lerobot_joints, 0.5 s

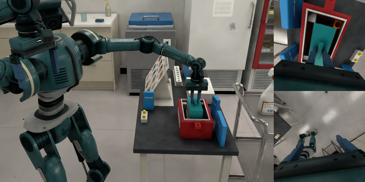R joints -6 133 37 92 -44 109 -153, 345 -335 571, 0 0 -100, 0 -100 0, 110. L joints 86 47 -103 52 -82 77 -60, 567 443 159, 0 0 -100, -90 -44 0, 22. Torso joints 457. Base. Camera 939 -802 880, -45 76 -46, 87 50 -2
{"right_j1.pos": -6.4, "right_j2.pos": 132.6, "right_j3.pos": 36.8, "right_j4.pos": 91.9, "right_j5.pos": -43.7, "right_j6.pos": 109.1, "right_j7.pos": -152.9, "right_grip.pos": 100, "left_j1.pos": 86.5, "left_j2.pos": 47.4, "left_j3.pos": -102.6, "left_j4.pos": 52.1, "left_j5.pos": -82.5, "left_j6.pos": 76.6, "left_j7.pos": -59.9, "left_grip.pos": 20, "t1.pos": 456.6, "forward.pos": 0.0, "left.pos": 0.0, "turn_left.pos": 0.0}

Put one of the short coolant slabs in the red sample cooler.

{"right_j1.pos": -6.3, "right_j2.pos": 132.5, "right_j3.pos": 36.8, "right_j4.pos": 92.0, "right_j5.pos": -43.7, "right_j6.pos": 109.1, "right_j7.pos": -152.9, "right_grip.pos": 100, "left_j1.pos": 88.9, "left_j2.pos": 49.6, "left_j3.pos": -102.5, "left_j4.pos": 55.6, "left_j5.pos": -82.9, "left_j6.pos": 78.8, "left_j7.pos": -58.5, "left_grip.pos": 64, "t1.pos": 456.7, "forward.pos": 0.2, "left.pos": 0.1, "turn_left.pos": 0.0}
